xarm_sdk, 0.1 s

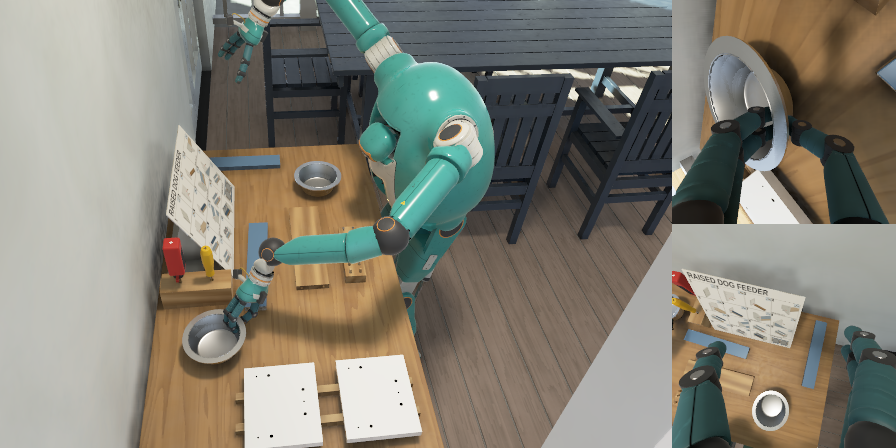R 507 -262 474, 56 0 -83, 4 -100 3, 126, tips 0 -75 146, 12 74 147, -12 74 147. L 676 319 47, 52 18 -83, -79 -28 -55, 0, tips 0 4 143, 12 -9 146, -12 -9 146. Base. Camera 805 1254 1283, -29 -67 -68, -93 36 4
right.set_servo_cartesian([506.7, -262.0, 474.0, 178.2, -33.7, 3.3])
right.set_gripper_position(850)
right.move_thumb(0.0, -75.0, 145.5)
right.move_index(11.5, 73.7, 146.7)
right.move_middle(-11.5, 73.7, 146.7)
left.set_servo_cartesian([676.3, 318.6, 47.5, -146.6, -0.3, -70.5])
left.set_gripper_position(0)
left.move_thumb(0.0, 4.3, 143.0)
left.move_index(11.5, -9.3, 145.9)
left.move_middle(-11.5, -8.9, 145.8)
base.move(0.0, 0.0, 0.0)

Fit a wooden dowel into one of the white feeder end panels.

right.set_servo_cartesian([506.5, -262.0, 474.0, 178.3, -33.7, 3.3])
right.move_thumb(0.0, -74.9, 145.6)
right.move_index(11.5, 73.6, 146.8)
right.move_middle(-11.5, 73.6, 146.8)
left.set_servo_cartesian([675.5, 318.1, 38.5, -146.2, -0.3, -70.6])
left.move_thumb(0.0, -25.5, 121.2)
left.move_index(11.5, 19.7, 128.9)
left.move_middle(-11.5, 19.1, 129.8)
